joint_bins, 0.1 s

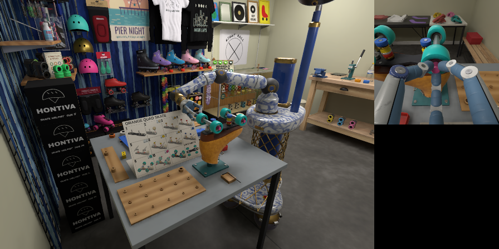R joints 55 75 44 51 -149 -89 -172, 619 -152 1041, 26 94 -22, 80 -34 -49, 10, tips 0 -14 146, 10 5 146, -12 6 146. Torso joints 571. Base. Camera 1388 463 1424, -68 -61 -40, -67 74 0

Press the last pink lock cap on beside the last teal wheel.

128 129 128 127 128 128 128 0 128 127 128 129 128 128 127 129 128 128 128 128 128
